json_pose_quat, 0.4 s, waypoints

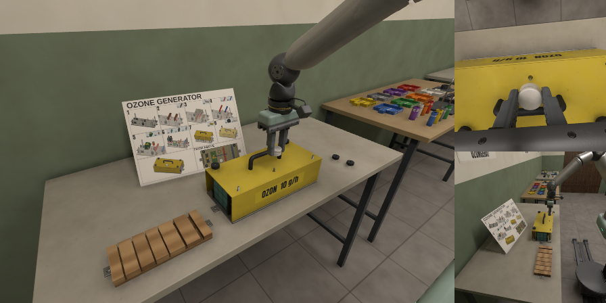R 553 50 178, 0 -1 -100, -1 100 -1, 31. Base. Camera 129 469 511, 74 -44 -51, -52 -85 -1
{"arm": {"position": [0.553, 0.050, 0.178], "rotation": [0.001, 0.005, -1.000, 0.003], "gripper": 0.031}, "base": [0.000, 0.000, 0.000]}

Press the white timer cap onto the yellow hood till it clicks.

{"arm": {"position": [0.552, 0.049, 0.168], "rotation": [0.001, 0.004, -1.000, 0.003], "gripper": 0.000}}
